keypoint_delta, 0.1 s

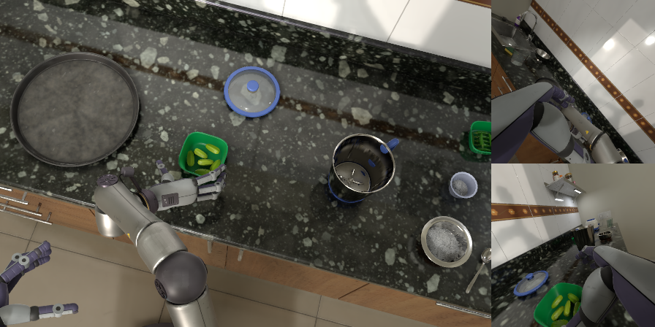R -65 1317 461, 24 59 77, 97 -17 -18, 106, tips 17 -32 124, 30 133 125, 5 134 125, -20 134 121. L -280 998 136, 84 28 46, 52 -20 -83, 106, tips 17 12 136, 28 -115 137, 6 -116 138, -18 -116 134. Camera 1432, 5 94 34, 100 -5 0

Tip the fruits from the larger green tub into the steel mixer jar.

R506518513498501500499501503t500502501i500499501m500500500r500499501 L500500500
